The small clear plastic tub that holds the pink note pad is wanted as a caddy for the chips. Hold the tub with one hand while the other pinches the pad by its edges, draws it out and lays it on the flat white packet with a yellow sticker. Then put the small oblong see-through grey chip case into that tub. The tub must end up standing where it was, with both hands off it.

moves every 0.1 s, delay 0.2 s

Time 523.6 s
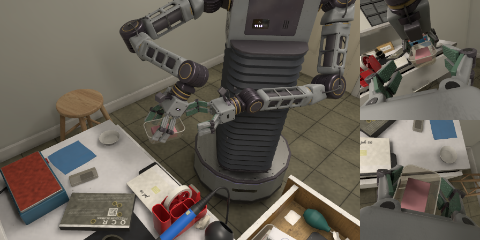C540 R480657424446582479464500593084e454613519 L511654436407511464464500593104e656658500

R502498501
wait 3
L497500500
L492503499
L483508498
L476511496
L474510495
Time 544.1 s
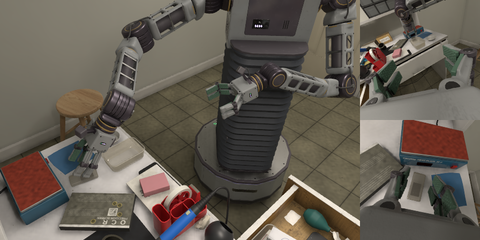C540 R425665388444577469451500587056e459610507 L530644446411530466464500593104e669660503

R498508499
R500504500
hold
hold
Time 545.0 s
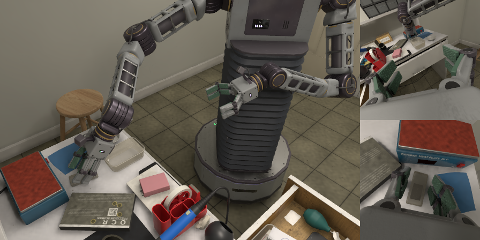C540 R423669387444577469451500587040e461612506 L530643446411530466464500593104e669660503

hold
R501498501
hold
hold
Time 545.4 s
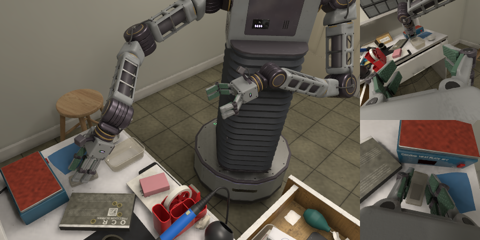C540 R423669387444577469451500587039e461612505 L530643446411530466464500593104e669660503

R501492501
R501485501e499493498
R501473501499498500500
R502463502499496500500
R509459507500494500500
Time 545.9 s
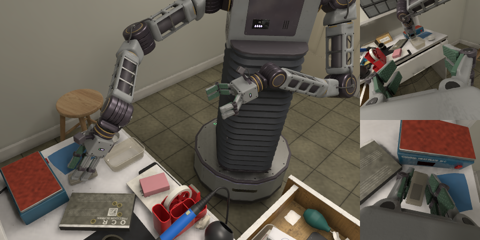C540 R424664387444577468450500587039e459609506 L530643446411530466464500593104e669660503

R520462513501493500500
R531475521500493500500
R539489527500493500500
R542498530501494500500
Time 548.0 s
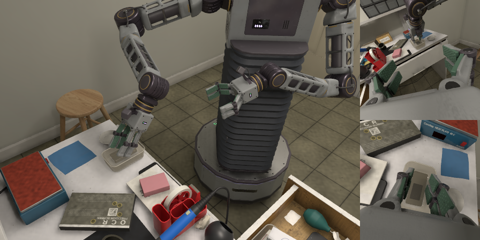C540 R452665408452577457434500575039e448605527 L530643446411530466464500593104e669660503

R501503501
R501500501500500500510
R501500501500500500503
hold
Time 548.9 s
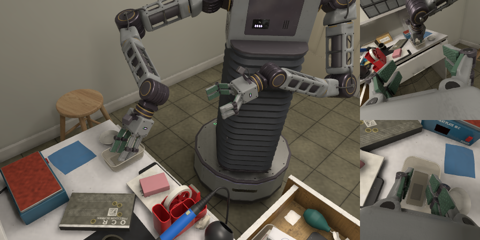C540 R452668408452577457433500575042e448605527 L530643446411530466464500593104e669660503

R503484503
R506472505
R509463507
R513454511
R518451515
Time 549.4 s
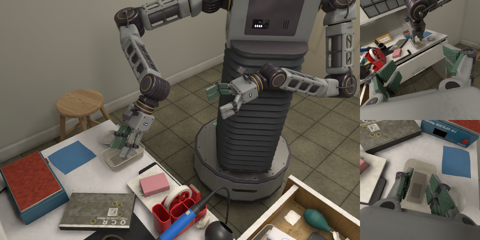C540 R454661410452576457433500575042e447602529 L530643446411530466464500593104e669660503

R522454519
R523459520500500500538
R519471516
R513481510
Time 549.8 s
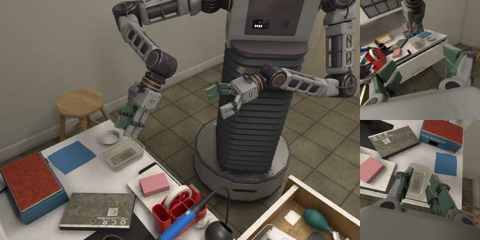C540 R461642416452576457433500575042e445597533 L531643446411530466464500593104e669660503

R506491505
hold
R501498501
Re500498498
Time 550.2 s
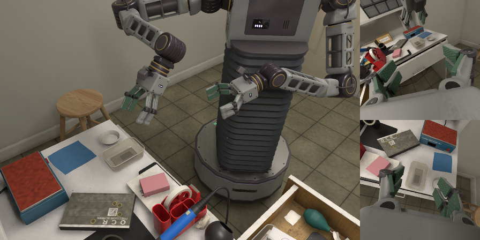C540 R465636420452576457433500575080e445595533 L530643446411530466464500593104e669660503

hold
hold
hold
hold
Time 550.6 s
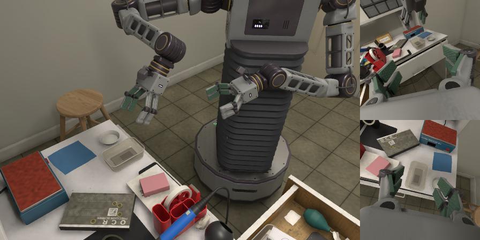C540 R465636420452576457433500575080e444595533 L530643446411530466464500593104e669660503

hold
hold
hold
hold
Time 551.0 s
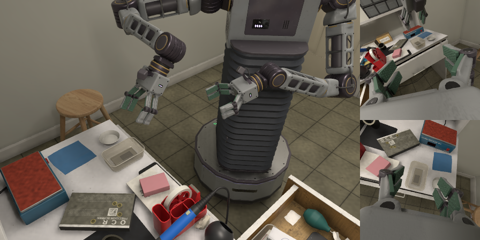C540 R465636420452577457433500575080e445595533 L530643446411530466464500593104e669660503

hold
hold
hold
hold
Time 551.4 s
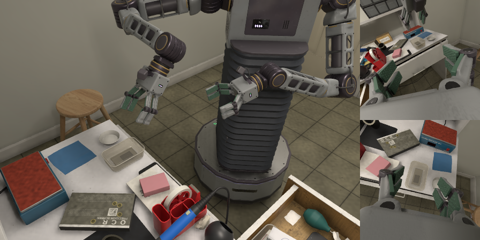C540 R465636420452577457433500575080e445595533 L530643446411530466464500593104e669660503

done
